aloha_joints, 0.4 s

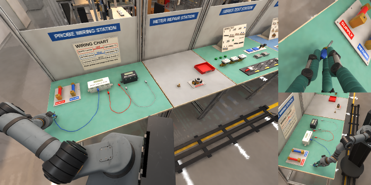R joints -21 40 69 93 64 -36 78, 684 -241 53, 38 -58 -72, 41 -60 69, 18. Torso joints 881. Base. Camera -48 93 861, 10 -64 -76, -99 -15 0
[-0.361, 0.693, 1.208, 1.624, 1.118, -0.634, 1.353, 0.14, 0.881, 0.000, 0.000, 0.000]

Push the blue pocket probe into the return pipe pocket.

[-0.289, 0.670, 0.995, 1.790, 1.028, -0.574, 1.018, 0.07, 0.881, 0.000, 0.000, 0.000]
